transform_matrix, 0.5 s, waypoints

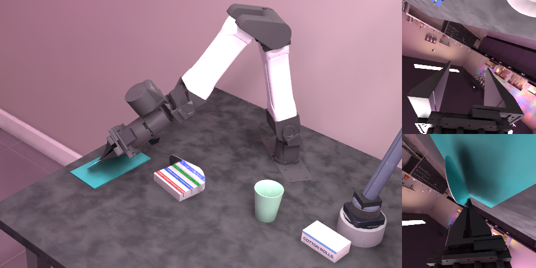R 518 -327 831, 82 0 -58, -45 63 -63, 0. L 262 345 912, 91 -31 -28, 23 93 -28, 75. Camera 668 987 1751, -24 -81 -54, -97 25 6
right matrix: -0.364 -0.445 0.818 0.518 -0.775 0.632 -0.001 -0.327 -0.516 -0.635 -0.575 0.831; gripper: 0.000
left matrix: -0.350 0.229 0.908 0.262 -0.192 0.931 -0.309 0.345 -0.917 -0.283 -0.282 0.912; gripper: 0.075

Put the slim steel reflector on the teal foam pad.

right matrix: -0.362 -0.444 0.820 0.518 -0.775 0.631 -0.001 -0.327 -0.517 -0.636 -0.573 0.831; gripper: 0.018
